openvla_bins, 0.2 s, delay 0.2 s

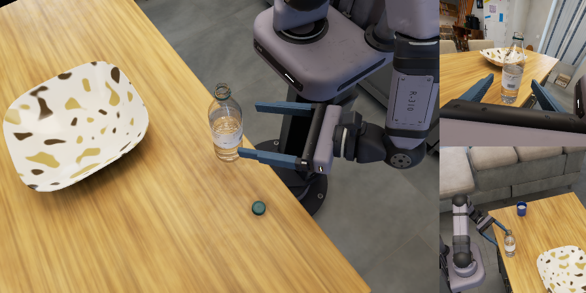R 70 -36 667, -88 -14 45, 35 -83 42, 106. Camera 706, -8 -47 -88

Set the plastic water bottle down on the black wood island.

129 127 127 128 128 128 212
